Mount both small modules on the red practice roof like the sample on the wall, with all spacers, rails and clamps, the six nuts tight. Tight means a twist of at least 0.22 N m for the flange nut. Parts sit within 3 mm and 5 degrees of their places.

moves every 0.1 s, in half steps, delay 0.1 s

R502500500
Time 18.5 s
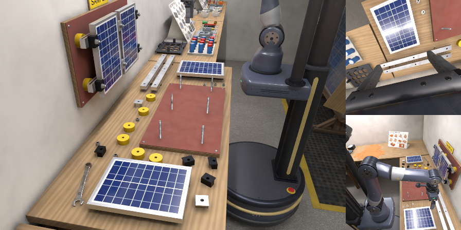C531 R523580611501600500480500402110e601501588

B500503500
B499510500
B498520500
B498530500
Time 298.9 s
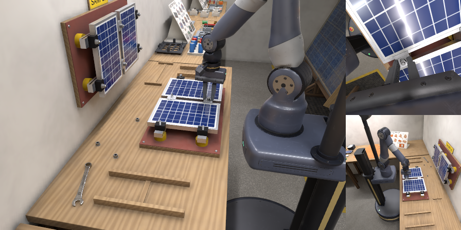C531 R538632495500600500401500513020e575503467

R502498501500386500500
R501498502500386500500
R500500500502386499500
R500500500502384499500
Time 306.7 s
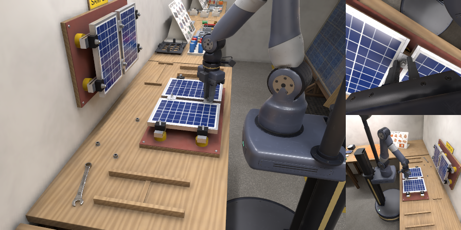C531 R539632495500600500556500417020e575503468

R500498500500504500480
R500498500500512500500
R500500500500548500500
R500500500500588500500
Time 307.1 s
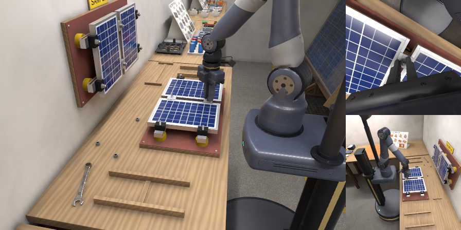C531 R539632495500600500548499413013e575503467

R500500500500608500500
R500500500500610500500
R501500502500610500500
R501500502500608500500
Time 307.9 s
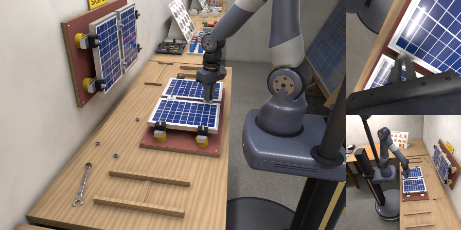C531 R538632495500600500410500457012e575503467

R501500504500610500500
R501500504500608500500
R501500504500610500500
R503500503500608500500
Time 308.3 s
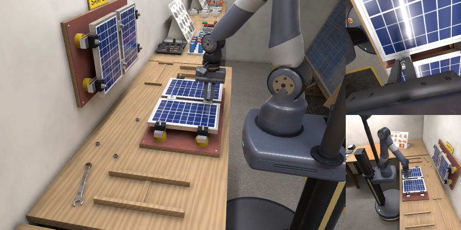C531 R538632495500600500407500537012e575503467

R503500503500612500500
R503500503500608500500
R503500503500596500500
R502500501499582498500
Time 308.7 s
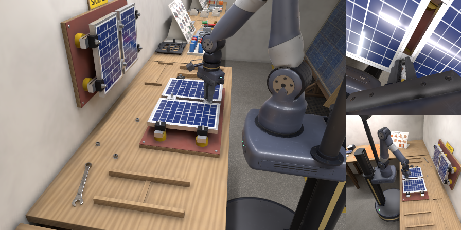C531 R538632495500600500464500593012e575503467

R502500501499562498500
R504500501500546500500
R504500501500528500500
R500500500500488500500
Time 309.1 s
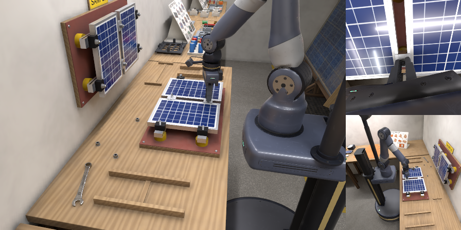C531 R538632495500600500504500600012e575503467

hold
hold
hold
hold
R500500500500500500513
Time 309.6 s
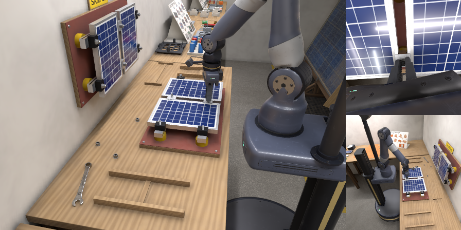C531 R538632495500600500498500600012e575503467

hold
hold
hold
R500496500500498500500
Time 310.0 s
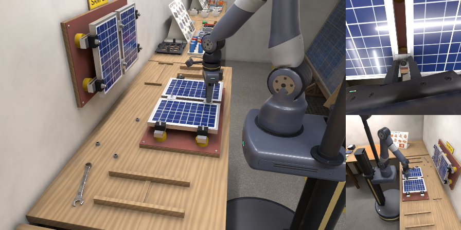C531 R538632495500600500498500600025e575503467

R498490501500494500500
R487486499500486500500
R470490495500470500500
R448496493500450500500
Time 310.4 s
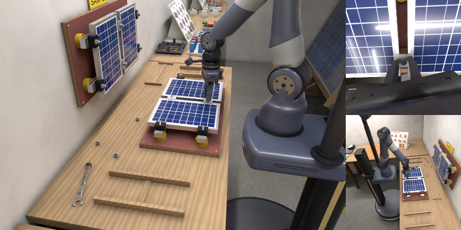C531 R536630495500600500489500599025e575503467

R427498490500430500500
R410498488500414500500
R402498488500404500500
R400498489500402500500
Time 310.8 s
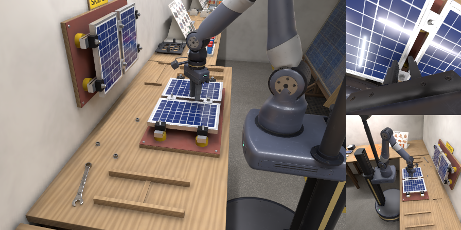C531 R519630493501600500437500578025e564506468

R399496487498404501500
R399496487498402501500
R399498487501400502500
R401498487501402502500
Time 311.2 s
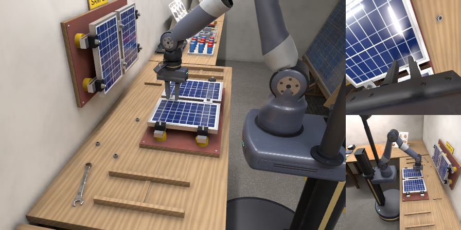C531 R496629490501600500401501515025e551512468

R402496488498402501500
R406500489498406501500
R419512490501420502500
R436526492501436502500
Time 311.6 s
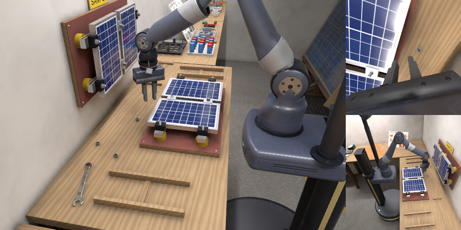C531 R475630488501600500416501446025e538521469

R457542495501456502500
R474550496501472502500
R489540499501488502500
R498524501498496501500
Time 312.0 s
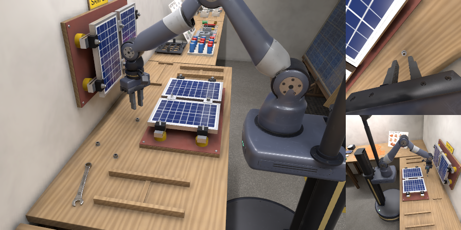C531 R466639487501600500435501424025e530528469

R502510499
hold
hold
hold
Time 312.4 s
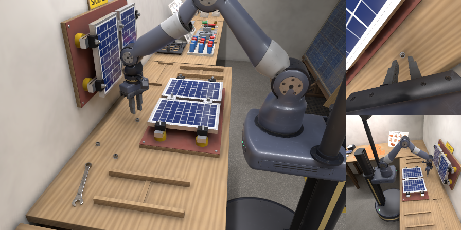C531 R466641487501600499436500423025e529529470

hold
R502498501
R504498501
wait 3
R502506501
R502518501
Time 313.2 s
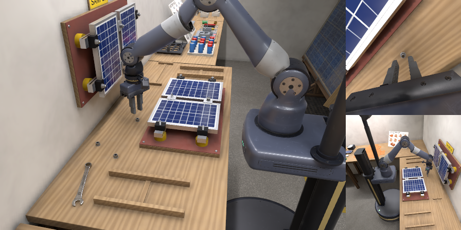C531 R466641487501600499436500423025e529529470

R502534501
R502544501
R502538501
R502524501
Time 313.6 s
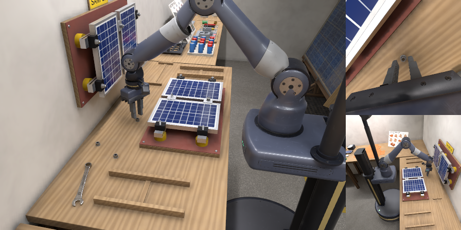C531 R467649487501600499436500423025e526534471

R502510501
hold
R502498499
hold
R502498499501500502475
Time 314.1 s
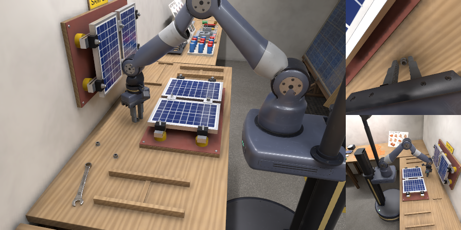C531 R467652487501600499436500423025e525534471

hold
hold
hold
hold
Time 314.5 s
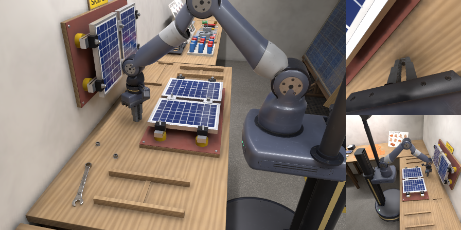C531 R467652487500600500436500423012e525534471

R502486501500498500500
R504470501500494500500
R512452505500478500500
R521440509500458500500
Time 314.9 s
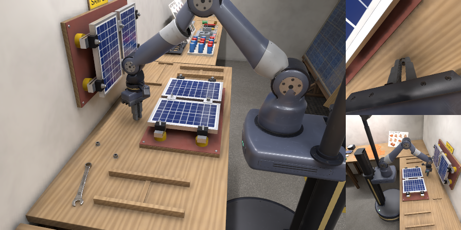C531 R468646487500600500442500419012e528531470

R533440514500434500500
R540448518502414499500
R544458519502404499500
R547462521500400500500
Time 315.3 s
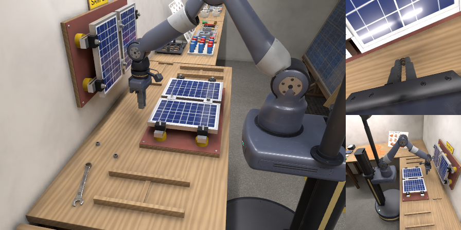C531 R474636490500600500489500401012e537522471

R549466520500398500500
R549466522500394500500
R547466521502396499500
R547466523502398499500
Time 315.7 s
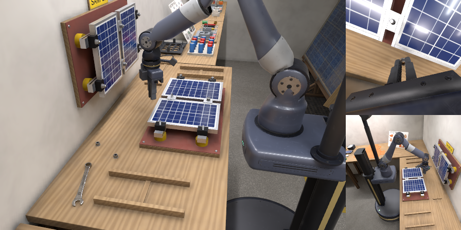C531 R484628495500600499562500422012e547515471

R547466521502396499500
R549466522500396500500
R547468521499402498500
R542472520500406500500
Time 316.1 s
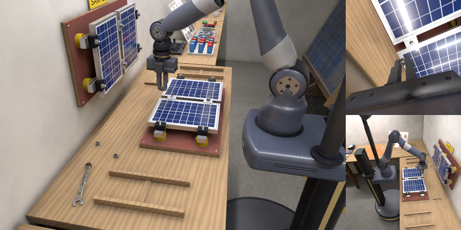C531 R495621500500600500599500487012e556510471

R535488514500424500500
R525502510502442499500
R514516507502466499500
R507520504500486500500
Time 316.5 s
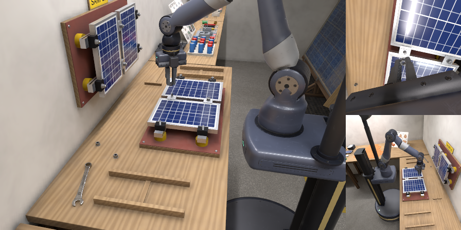C531 R501619502500600500593500538012e559509471

R504514501500496500500
hold
R502500499
hold
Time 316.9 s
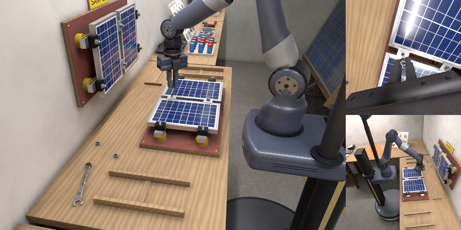C531 R502622503500600500591500541012e559509472

hold
hold
R500500500
hold
R500500500
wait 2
R500510500
R500520500
R502526499
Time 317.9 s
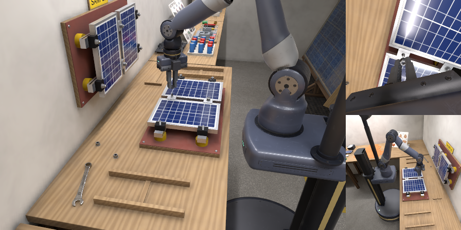C531 R502624503501600500591500541012e557510472

R502526499
R502524499
R502520499
R502516499
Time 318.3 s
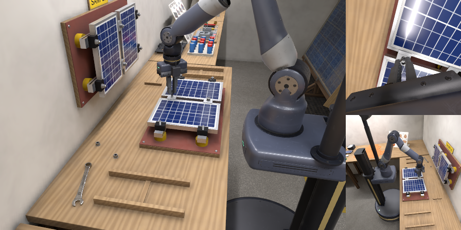C531 R502629503500600500591500541012e554512474

R500514500
hold
hold
R500504500498546501500
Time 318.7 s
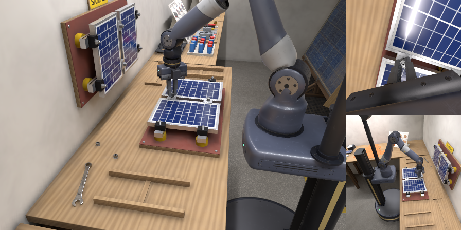C531 R502631503501600500591499541012e553512474

R500504500498592501500
R500504500500608500500
R500504500500612500500
R500504500500610500500
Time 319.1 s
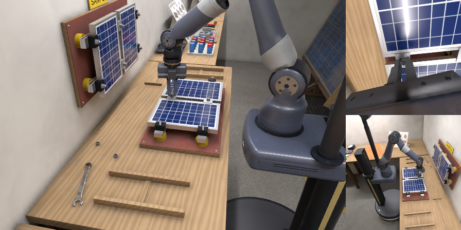C531 R502631503500600500598499479012e553512475

R500504500500614500500
R500504500500612500500
R500504500500610500500
R500504500500610500500
